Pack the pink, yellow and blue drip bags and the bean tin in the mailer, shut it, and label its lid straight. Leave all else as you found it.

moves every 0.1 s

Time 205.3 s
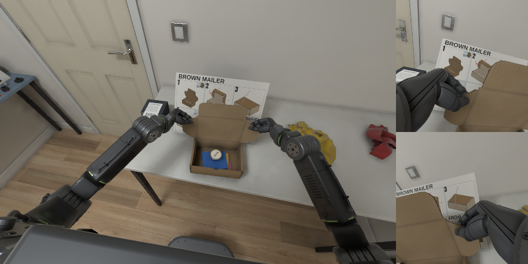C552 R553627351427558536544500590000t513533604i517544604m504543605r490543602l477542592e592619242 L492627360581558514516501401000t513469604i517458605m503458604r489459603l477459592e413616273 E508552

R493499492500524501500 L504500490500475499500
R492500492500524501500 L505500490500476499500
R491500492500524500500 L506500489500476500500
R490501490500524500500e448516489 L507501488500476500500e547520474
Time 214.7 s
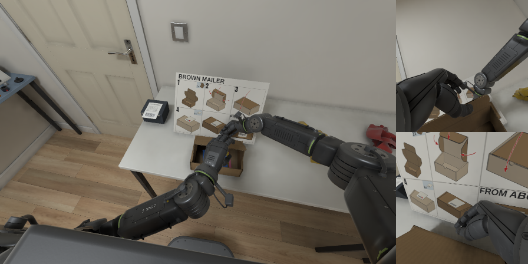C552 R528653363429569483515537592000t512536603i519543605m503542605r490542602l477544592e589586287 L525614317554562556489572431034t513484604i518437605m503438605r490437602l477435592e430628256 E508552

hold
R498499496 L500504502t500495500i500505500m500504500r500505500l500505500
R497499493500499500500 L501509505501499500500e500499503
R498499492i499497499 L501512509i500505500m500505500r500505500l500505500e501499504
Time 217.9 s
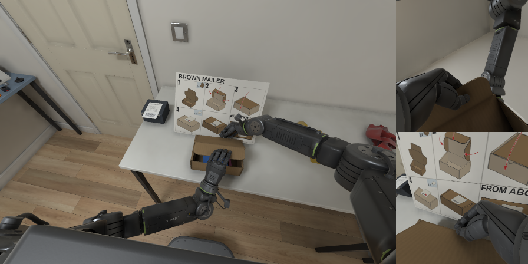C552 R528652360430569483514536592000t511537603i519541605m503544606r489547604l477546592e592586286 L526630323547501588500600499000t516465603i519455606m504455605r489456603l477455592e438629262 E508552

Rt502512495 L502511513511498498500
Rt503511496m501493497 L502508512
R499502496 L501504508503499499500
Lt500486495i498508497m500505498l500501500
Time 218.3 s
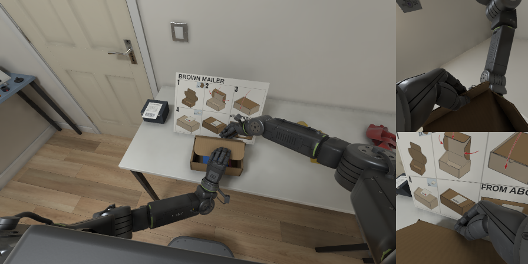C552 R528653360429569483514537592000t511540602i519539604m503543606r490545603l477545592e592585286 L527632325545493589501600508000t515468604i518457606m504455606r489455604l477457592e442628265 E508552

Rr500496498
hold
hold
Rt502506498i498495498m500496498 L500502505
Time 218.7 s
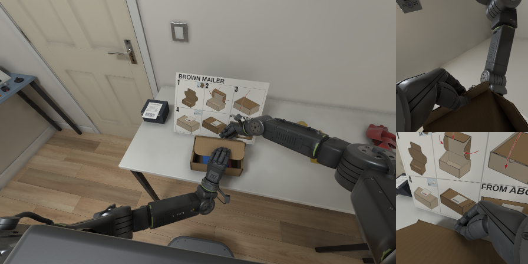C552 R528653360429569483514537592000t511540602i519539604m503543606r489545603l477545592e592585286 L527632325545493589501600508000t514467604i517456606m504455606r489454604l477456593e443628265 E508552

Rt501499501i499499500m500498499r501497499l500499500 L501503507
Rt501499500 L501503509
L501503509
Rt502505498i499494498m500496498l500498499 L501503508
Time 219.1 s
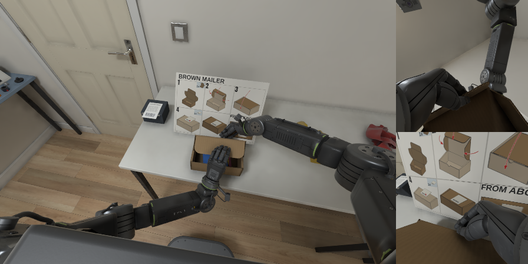C552 R528652360429569483514537592000t511538603i519541605m503544606r489546603l477546593e592586286 L527632327545492589501600509001t514468604i517456606m504453606r489453604l477456593e444628266 E508552

Rt503511495i498491496m500494497r500495498l500497499
Rt503512496i498491496m501493497 Lt502485494i500508497m500507497r501507497l499502499
L500503504
Rr501495498
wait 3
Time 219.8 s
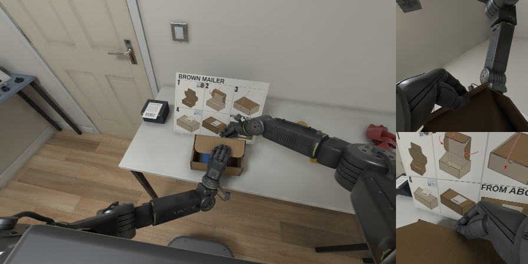C552 R528652360430569483514536592000t511541603i519539604m503544606r489546603l477546592e592586286 L527632328545491589501600509001t514467604i518455606m504453606r489453604l476455592e445628267 E508552

L500505503495500500500t503487495i500507498r501506497l501502500
Rt502502500i498497499m500495498r501496498l500498499 L500508503491500501500t501494498i500503499m500503499r500503499l500501500
Rt502499500i499498499m500496498 L500509503487500501500t500501500i499500500m500501500r500501500l500500499
Rr500497499 L500509504483500502500i499499500m500500499r500501500l500500499
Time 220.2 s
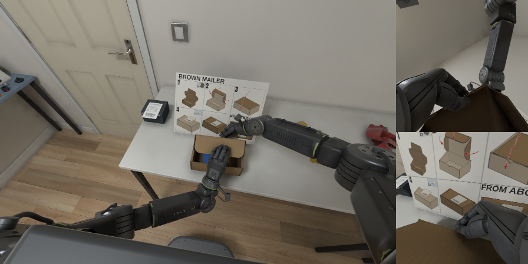C552 R528652360430569483514536592000t510540603i519540605m503544607r489546603l477546592e592586286 L527633328544495589500600505004t514469604i518454606m504451607r489450604l476454593e444628265 E508552

Rt503506497i499494497m500494497r500496498 L500508504480500502500t501499499i500497500m500501499r500501499l500499499
R499501497t505521489i497487493m501490494r501494497 L500507503478500503500t501498499i500499499m500502498r501502499l500498500
R499498497t508533478i496481489m502486492r501492497l500497499 L499506501478501503500t501498499i500497499m500502498r501502499l500498500
R499494497t508532478i496482489m502485492r501493497 L499505500478501503500t501503499i500488497m500499497r501499497l500488499
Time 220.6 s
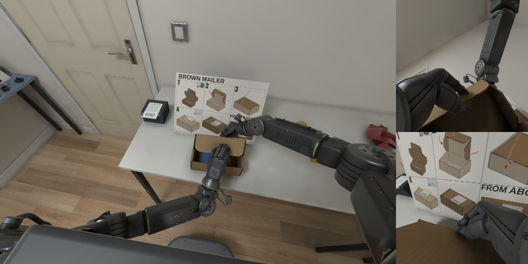C552 R528652360429569483514537592000t510542602i518536603m503544606r489546603l477546592e592585286 L527635328543515589497599484018t513477605i518452607m504442608r489441606l476452592e440629260 E508552

R499488495500500499500i497483489m502485492 L500504499479501502500t501504499i500485497m500500497r501499496l500490499e495503478
R498483493501500499500r502492497l501497499 L500503498480501502500t500503498i500490498m500502496r500500497
R498479488501500499500t503506498i499497499m502494497r501496498l501498500 L500500497481500502500i500498500m500503497r500504497l501496500
R497477484t503506497m501493496e515483497 L499499497484500502500t499499500i500502501r500506498
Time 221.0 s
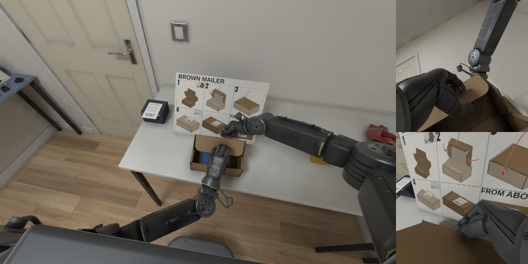C552 R527648358430570484514535592000t511546600i517536603m503543606r490542602l477544591e595582285 L527637327543539581494591459029t513482604i518439604m504441604r490435602l476441592e438630252 E508552

R497477481t503504499i499497499m501494497 L499499498489501501500t500498501i500502501m500500501r500507498
R496477481t503503499i500497498r499500500 Lt500498501r500507499
R497479482t502502500i501498498m501494497r500501500 Li500501500r500506499
R497482483501499500500t501497503i501501499m501496498 L500501500m500500501r499504501
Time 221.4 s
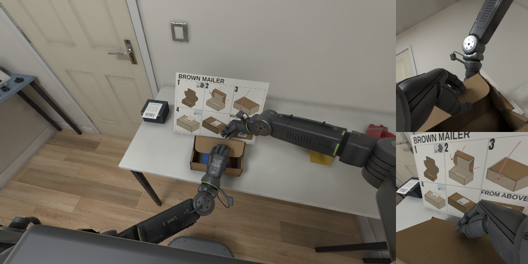C552 R526640352430570484514535592000t511546601i518536603m503544606r489544602l477543592e601577283 L527637326543547577492587451026t513480605i517441605m504442604r490443600l477440592e438631249 E508552

R496491483505499498500t500493503i501504500m500497498 L499503497495500500500m499499502
R496500484509499496500t499492504i501504501r500501500 L499506494491500501500
R496506484511499494500i501502501l499500500 L498511491488500501500r500499501
R496509485512499494500t499493502 L498514489489500502500r500498502
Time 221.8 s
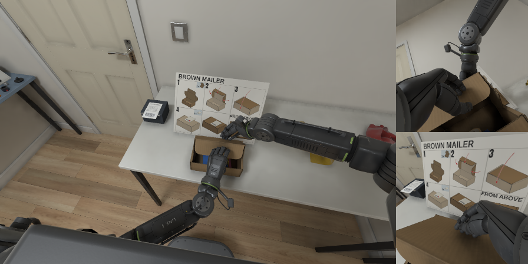C552 R526638347434574490514526595000t511546603i519539603m502544606r490547602l478545592e604577280 L527639324542554573492582444025t513480605i517441605m503444605r489446601l477440592e438631246 E508552

R496511486513499494500t498490503i501503502m501498499r500499500 L498518488489500502500m500496502r500496502
R496512487513499494500r500499500 L498519490490500501500
R496513488513499495500i501503501 L498521491492500501500m500495501r500495501
R496513489513500495500 L499522492495500501500r500495501
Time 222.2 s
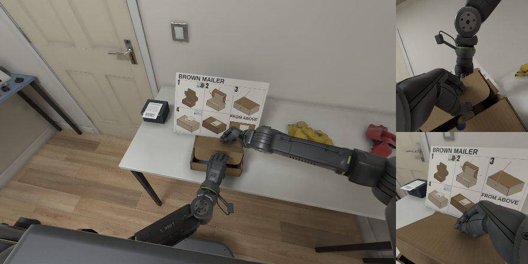C552 R525641344440580501514509599000t512544603i520540604m503544606r490547602l477544592e605583276 L526646320541563566490575435025t513480605i517441605m503443605r490444602l477440592e439631242 E508552

R497514490512500497500i502503501 L499524493m500495501r500495501
R497514492510500498500e499519487 L499524494
R498511494506500499500t497492501r500499500 L499517497499500500500r500496501
hold
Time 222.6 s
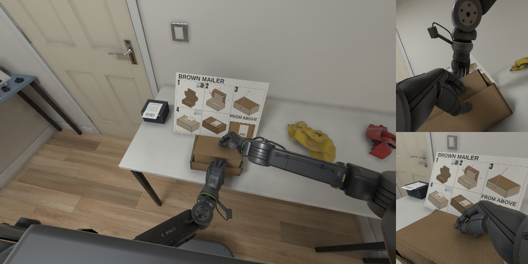C552 R524644342442581511514496599000t512544603i521540604m503543606r490548603l477544592e605590272 L526653318541564565490574433026t513480605i517441605m503441606r490442602l477440592e439631241 E508552

hold
Rt497495501i501501500m500498499r500498499
Rt497497501i501500500m500498499 Lr499496500
Lt500502500i500498500m500494500r499494500l500497500
R499505499501501500500r500499499 L499499499t500504500i500496500m499492500r499491500l500496500
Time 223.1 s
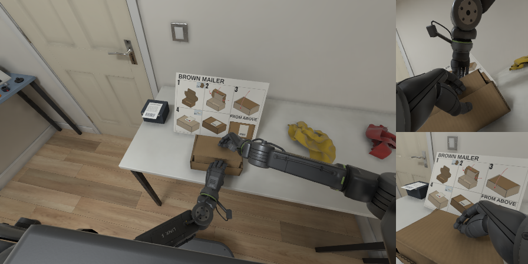C552 R524645341443581512514495599000t512544602i521540604m502543606r490549602l477544592e605590271 L526654318541565565490573433027t513480605i517441605m504441605r489441602l477439592e439631241 E508552

R500507499503502500500 L498499495m499491500r500491500
R500509497504502500500t497496501 L496497489
R499510496505501499500r500501500 L492495484m500496500
R499511496506500499500 L480492480m501502500r500502500
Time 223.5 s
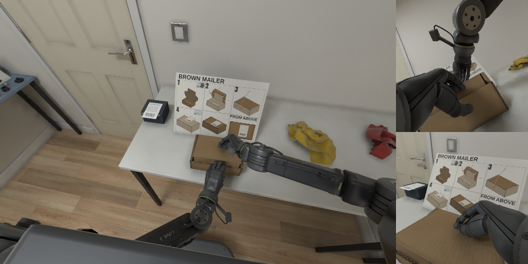C552 R524647341443581516516491598000t512544602i521540604m502543606r490548601l478543592e605594269 L525654315541565564490573433036t513484605i518437605m503433605r489432602l477436592e437631239 E508552

R499511496507500499500 L468488479m501504500r500504500
R499512497506500499500t497497501i500501500 L455488488m500504500r500504500
R499511498m501498499 L448489499
R500509499502501500500l499500500 L443491511
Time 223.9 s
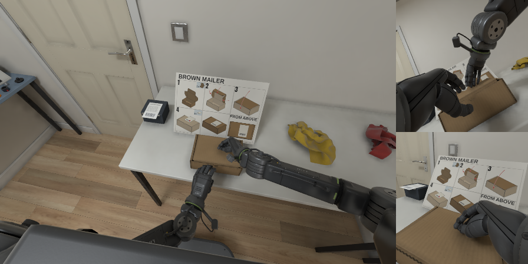C552 R524650340444580523515483597000t512544602i521540603m503543606r490548601l478544592e604598266 L511650310541565564490573433034t513484605i518437605m503437605r489436602l477436592e424627234 E508552

R500505499r499502501 L441492519m500501500r500501500
R500499499 L441493524e453477514
R500491500500500500500 L443495528501499500500e457476516
R501486500r500501500 L447496532503498501500e466479517
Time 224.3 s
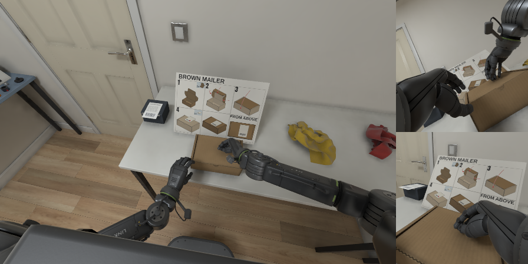C552 R524651340444580524516483597000t512543602i521540604m503543606r489549602l477543592e604598265 L493648317541565564490573433034t513484605i518437605m503437605r489437602l477436592e407619238 E508552

R504484500 L450498536506496502500e476484516
R514487503 L454499541508494503500e485489517
R524490506500500499500m500498499 L457501544509493503500
R531494508r500501500 L458502547509493503500
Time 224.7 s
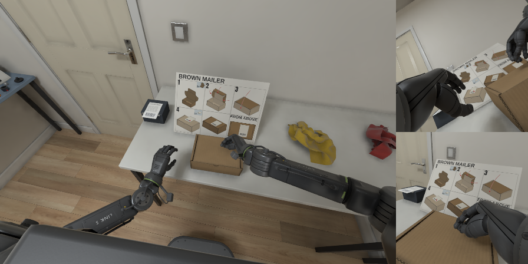C552 R528645341445580523516483597000t512543602i521540604m503543606r490550602l477543592e607594265 L474647332536560571491578438034t513484605i518437605m503437605r489437602l477436592e400615244 E508552

R535495509 L458502547509493504500
R536495509e515481495 L458501547509493504500
R534495508500500499500 L459501547509493504500
R524496505r500501500 L459501548509493503500
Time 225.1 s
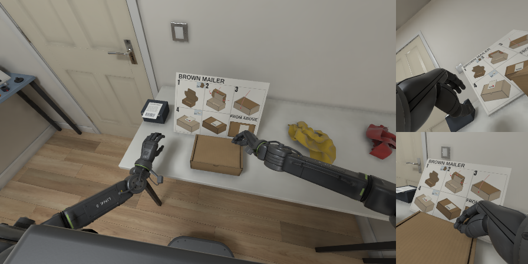C552 R540644344445580523516483597000t512543602i521540604m503543606r490551602l477543592e612588263 L459648349527553580493584446034t513484605i518437605m503437605r489437602l477436592e399613251 E508552

L459502547509493503500
R503499500 L460503547509493504500
Ri500500501 L462504545509493504500
Rr500501500 L467507543507495503500
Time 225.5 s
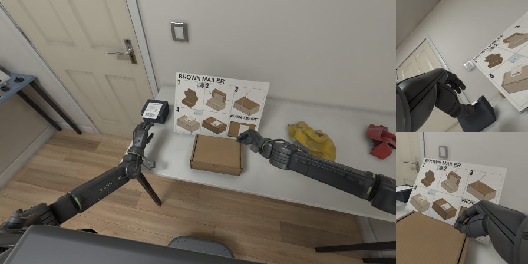C552 R543643345446581523516483597000t512543602i521540604m503543606r490551602l477543592e613587262 L447648364520546586493589454034t513484605i518437605m503437605r489437602l477436592e402613262 E508552

L473509540
Rt497496501i500501500 L479513537
L485514532
Rr500501500 L491510521
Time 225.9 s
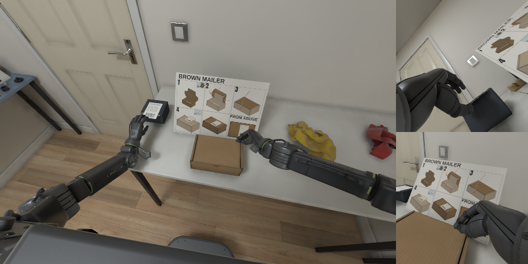C552 R543643345446581523516483597000t512543602i521540604m503543606r490552602l477543592e613587262 L437652379517542589493591459034t513484605i518437605m503437605r489437602l477436592e409612274 E508552

Rt497497501 L496505510
Ri499500500
L500499499500499500500
Ri500500499
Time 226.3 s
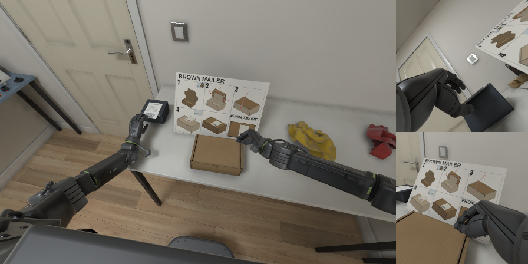C552 R543643345446581523516483597000t512543602i520540604m503543606r490553602l477543592e613587262 L435654383516542589493591459034t513484605i518437605m503437605r489437602l477436592e411612277 E508552

Ri501500500
hold
L501500501500499501500t500496500i500504500m500504500r500504500l500504500
L503501508500495502500t500495500i500505500m500505500r500505500l500505500
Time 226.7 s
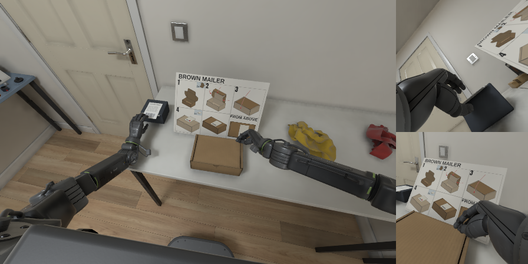C552 R543643345446581523516483597000t512543602i521540604m503543606r490553602l477543592e613587262 L435654383515542589493591458030t513482605i518439605m503440605r489439602l477438592e412613277 E508552

Rr500501500 L504502515501491504500t500495500i500505500m500505500r500505500
L505503518501490504500t500495500i500505500m500505500r500505500l500505500
Ri499500500 L505502517501492504500t500495500i500505500m500505500r500505500l500505500
L504501514500494503500t500495500i500505500m500505500r500505500l500505500
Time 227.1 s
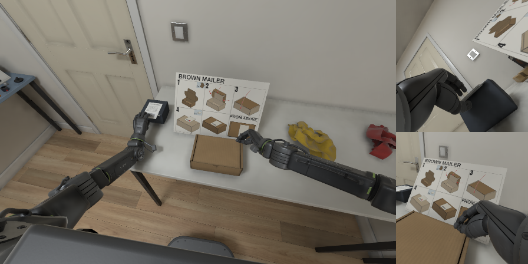C552 R543643345446581523516483597000t512543602i521540604m503543606r490554602l477543592e613587262 L436655389504542591493591459018t513476605i517446605m503446605r489446602l477444592e419614281 E508552

L503500510t500495500i500505500m500505500r500505500l500505500
L502500506t500495500i500505500m500505500r500505500l500505500
L501500504500499500500t500495500i500505500m500506500r500505500l500505500
Lt500495500i500505500m500506500r500505500l500505500
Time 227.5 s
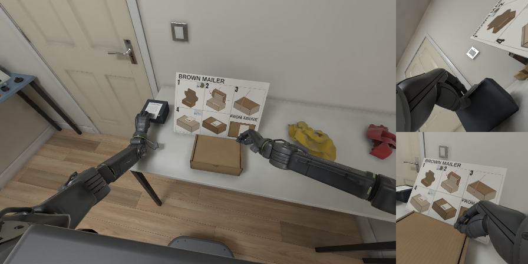C552 R543643345446581523516483597000t512543602i521541604m503543606r490554602l477543592e613587262 L437656392501542591493591458006t513470605i518451606m503452606r489452602l477450592e424614284 E508552

Rt497496501 Lt500494500i500505500m500506500r500505500l500505500
Lt500494500i500500499m500500499r500505500l500505500
L500500499t500498499i500503499m500502499r500506500l500506500
Rt497497501i501500500 Lt500494497i500505498m501504498
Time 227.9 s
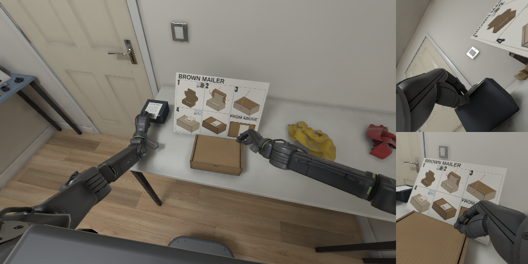C552 R543643345446581523516483597000t512543602i521541604m503542606r490554602l477543592e613587262 L437656392501542591493591459001t513466605i518453606m503453606r489457603l477457592e424614285 E508552

L500499499t501489495i499509497m501506498r501503499
L499496497t501486494i499509497m500506498r501504498
L499492494
L499487492
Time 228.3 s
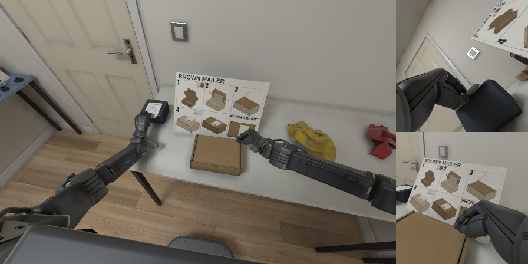C552 R543643345446581523516483597000t512543602i522540604m503542606r490554602l477543592e613587261 L437654392501542591493591458000t513465604i517455605m503456606r489458602l477458592e422614283 E508552

L498480489l500501500
Ri499500500 L498471488i500508497
L498463489m501503498
L499455491t501489496
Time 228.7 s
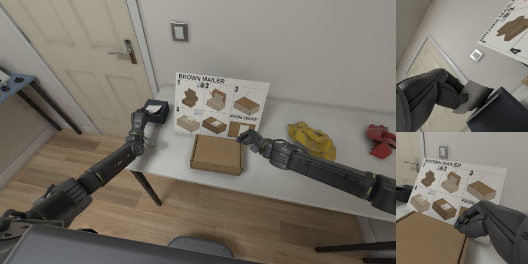C552 R543643345446581523516483597000t512543602i521541604m503542606r490554602l477543592e614587262 L436644388501542591493590458000t513464603i518455605m503456605r490461601l477459592e414614277 E508552

R500500500 L500450492e479498480
Rt497496500r500501500 L504450491
L511457488
Rt497497500 L522469483
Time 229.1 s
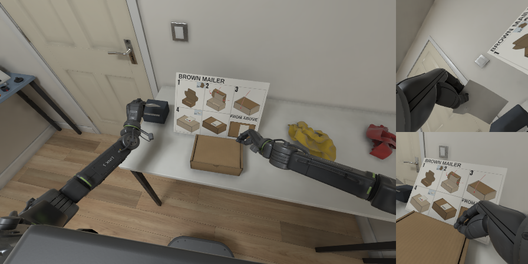C552 R543643345446581523516483597000t512542602i521540604m503542606r489555602l477543592e614587262 L438630386501542591493590458000t513463603i518455605m503456605r490461601l477459592e407614269 E508552

L532481478
L540491474
L545496472
L547498471
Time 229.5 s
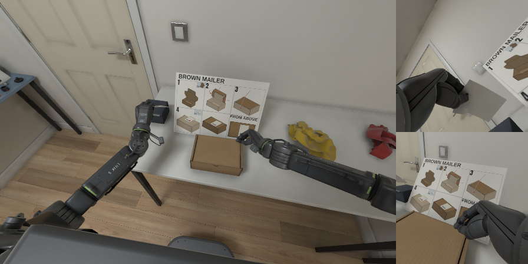C552 R543643345446581523516483597000t512542601i521540604m503542606r489555602l477543592e613587262 L452625377501542591493591458000t513463603i518455605m503456605r490461601l477459592e411619263 E508552

Rt496497501 L548499471
L548499471
Ri501500500 L547499471
L547499471
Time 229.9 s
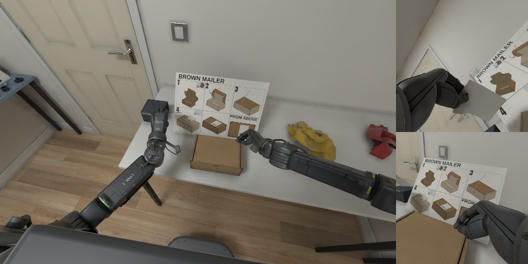C552 R543643345446581523516483597000t512542602i521540604m503542606r489555602l477543592e613587262 L469625367501542591493591458000t513463603i518455605m503456605r490461601l477459592e419624258 E508552

L547499471
L547500471
L547499471
Ri499501500 L547499471
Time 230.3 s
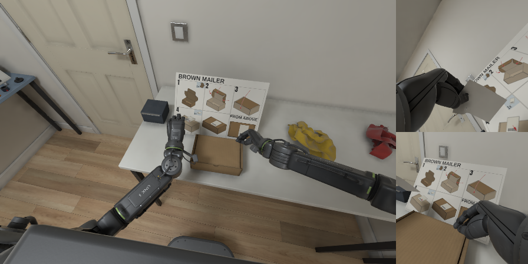C552 R543643345446581523516483597000t512542602i521540604m503542606r489555602l477543592e613587262 L485625357501542591493591458000t513463603i518455605m503456605r490461601l477459592e429628254 E508552

L547499471e529507492
L547499471e524504500
L547499472e522503503
L546500472e526503500
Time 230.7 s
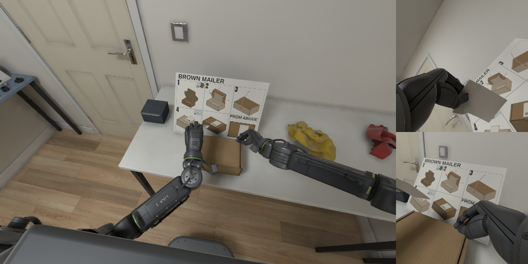C552 R543643345446581523516483597000t511542602i521541604m503542606r489555602l477543592e613587262 L502625347501542591493591458000t513463603i518455605m503456605r490461601l477459592e438630252 E508552

L545501472500500500500e530503495
L543502473t501490496i499509496m500505498
L539506477
L532513484
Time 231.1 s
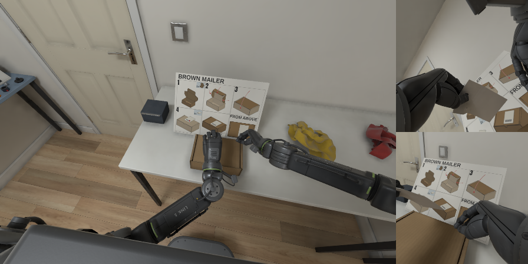C552 R543643345446581523516483597000t511542602i521541604m503542606r489555602l477543592e613587262 L517626339500542591493591459000t513464603i518455605m503456606r490461601l477459592e448631250 E508552

L525519490
Ri501500500 L521523494
L517522496
L511515497
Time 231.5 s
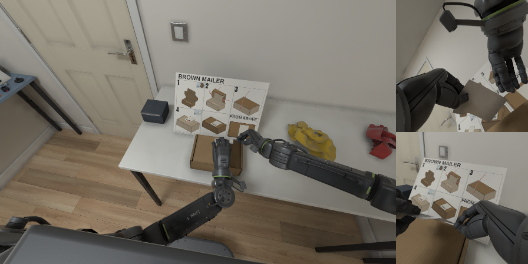C552 R543644345446581523516483597000t512542602i521541604m503542606r489555602l477543592e613587262 L525634337500541591493591459000t513464603i517455605m503456606r490461601l477459592e455631251 E508552

hold
hold
hold
Ri499500500
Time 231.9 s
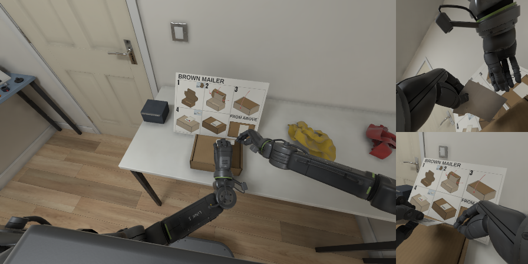C552 R543643345446581523516483597000t512542602i521541604m503542606r489555602l477543592e613587262 L525635336501542591493591458000t513464603i517455605m503456606r490461601l477459592e456631251 E508552

hold
L499500499500500502500
L499502499502500508500
Rm500499500 L499505498503501514500
L499507497503501515500
